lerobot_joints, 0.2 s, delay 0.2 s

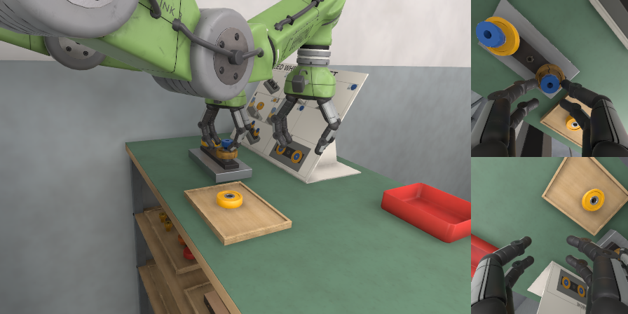R joints 12 -19 76 56 120 147 18, 475 -284 139, 0 0 -100, 0 100 0, 55, tips 18 -36 147, 18 35 147, -18 35 147, -18 -35 147. L joints -32 19 40 43 135 127 -101, 527 -80 89, 1 0 -100, 4 -100 0, 35, tips 18 25 147, 18 -26 147, -18 -25 146, -18 25 146. Torso joints 793. Base. Camera -149 -426 323, 86 40 -33, 44 -90 5
{"right_j1.pos": 12.2, "right_j2.pos": -18.9, "right_j3.pos": 75.5, "right_j4.pos": 55.9, "right_j5.pos": 120.4, "right_j6.pos": 147.2, "right_j7.pos": 18.2, "right_grip.pos": 44, "right_thumb_x.pos": 18.4, "right_thumb_y.pos": -35.8, "right_thumb_z.pos": 146.9, "right_index_x.pos": 18.4, "right_index_y.pos": 35.2, "right_index_z.pos": 146.5, "right_middle_x.pos": -18.4, "right_middle_y.pos": 35.2, "right_middle_z.pos": 146.5, "right_ring_x.pos": -18.4, "right_ring_y.pos": -35.2, "right_ring_z.pos": 146.5, "left_j1.pos": -31.9, "left_j2.pos": 18.8, "left_j3.pos": 40.0, "left_j4.pos": 43.2, "left_j5.pos": 134.8, "left_j6.pos": 126.9, "left_j7.pos": -100.7, "left_grip.pos": 28, "left_thumb_x.pos": 18.3, "left_thumb_y.pos": 25.4, "left_thumb_z.pos": 146.9, "left_index_x.pos": 18.4, "left_index_y.pos": -26.0, "left_index_z.pos": 146.8, "left_middle_x.pos": -18.4, "left_middle_y.pos": -25.3, "left_middle_z.pos": 146.5, "left_ring_x.pos": -18.4, "left_ring_y.pos": 25.4, "left_ring_z.pos": 146.5, "t1.pos": 793.5, "forward.pos": 0.0, "left.pos": 0.0, "turn_left.pos": 0.0}

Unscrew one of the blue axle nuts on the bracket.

{"right_j1.pos": 12.2, "right_j2.pos": -18.9, "right_j3.pos": 75.5, "right_j4.pos": 55.9, "right_j5.pos": 120.4, "right_j6.pos": 147.1, "right_j7.pos": 18.3, "right_grip.pos": 44, "right_thumb_x.pos": 18.4, "right_thumb_y.pos": -36.0, "right_thumb_z.pos": 146.9, "right_index_x.pos": 18.4, "right_index_y.pos": 35.2, "right_index_z.pos": 146.4, "right_middle_x.pos": -18.4, "right_middle_y.pos": 35.2, "right_middle_z.pos": 146.4, "right_ring_x.pos": -18.4, "right_ring_y.pos": -35.2, "right_ring_z.pos": 146.4, "left_j1.pos": -30.2, "left_j2.pos": 16.5, "left_j3.pos": 46.7, "left_j4.pos": 36.9, "left_j5.pos": 136.9, "left_j6.pos": 124.0, "left_j7.pos": -149.2, "left_grip.pos": 28, "left_thumb_x.pos": 18.3, "left_thumb_y.pos": 25.4, "left_thumb_z.pos": 146.4, "left_index_x.pos": 18.4, "left_index_y.pos": -25.7, "left_index_z.pos": 146.8, "left_middle_x.pos": -18.4, "left_middle_y.pos": -25.1, "left_middle_z.pos": 146.6, "left_ring_x.pos": -18.4, "left_ring_y.pos": 25.2, "left_ring_z.pos": 146.6, "t1.pos": 793.4, "forward.pos": -0.1, "left.pos": 0.1, "turn_left.pos": 0.0}
